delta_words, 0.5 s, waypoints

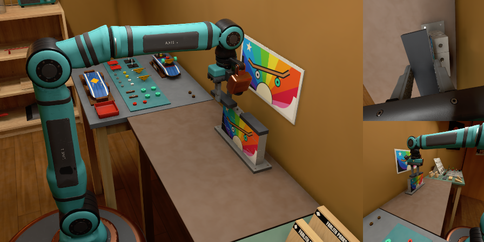R 145 627 1154, 0 100 0, 90 0 43, 36. Camera 801, 0 53 85, 100 0 0

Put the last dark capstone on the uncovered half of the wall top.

R right 43 down 9 near 6 cw 3 close 35
